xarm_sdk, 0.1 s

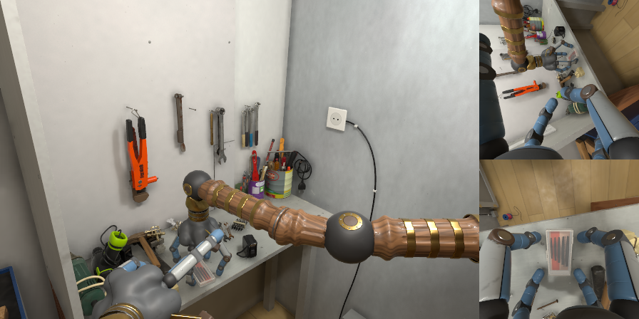R 815 178 24, 0 0 -100, 82 58 0, 101, tips 0 -61 179, 61 0 179, 0 60 179, -61 0 179. L 601 410 251, 68 -59 -44, -68 -27 -69, 15, tips 0 17 179, 146 0 157, 0 -17 179, -141 0 162. Camera 144 607 694, 70 -61 -37, -65 -76 2
right.set_servo_cartesian([814.6, 178.0, 23.5, 179.8, -0.1, 125.2])
right.set_gripper_position(440)
right.move_thumb(0.0, -60.8, 178.7)
right.move_index(60.8, 0.0, 178.9)
right.move_middle(0.0, 60.1, 179.1)
right.move_ring(-60.8, 0.0, 178.9)
left.set_servo_cartesian([600.7, 409.6, 250.6, -122.4, -35.6, -110.9])
left.set_gripper_position(66)
left.move_thumb(0.0, 17.4, 179.1)
left.move_index(146.0, 0.0, 157.3)
left.move_middle(0.0, -17.4, 179.0)
left.move_ring(-141.5, 0.1, 161.6)

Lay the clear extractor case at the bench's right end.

right.set_servo_cartesian([814.3, 178.7, 17.4, 179.8, -0.1, 125.2])
right.set_gripper_position(443)
right.move_thumb(0.0, -61.0, 178.7)
right.move_index(60.6, 0.0, 178.3)
right.move_middle(0.0, 60.4, 178.8)
right.move_ring(-60.6, 0.0, 178.3)
left.set_servo_cartesian([600.8, 409.6, 250.5, -122.4, -35.6, -110.9])
left.move_thumb(0.0, 17.2, 179.1)
left.move_index(145.6, 0.0, 157.8)
left.move_middle(0.0, -17.7, 179.1)
left.move_ring(-145.4, 0.1, 157.6)
